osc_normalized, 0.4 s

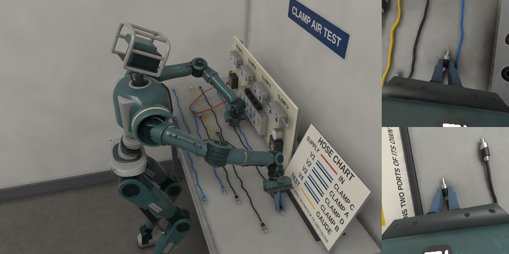R 514 -509 15, 0 -49 -87, -100 0 1, 14. L 516 135 15, 3 51 -86, 100 -6 0, 14. Base. Camera -64 -1524 1228, 17 80 -58, 97 -23 -4

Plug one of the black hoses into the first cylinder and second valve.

[-0.047, 0.166, 0.283, -0.003, -0.002, 0.029, 0.99, -0.028, -0.115, 0.318, 0.002, -0.001, -0.013, 1.00, 0.000, 0.000, 0.000]
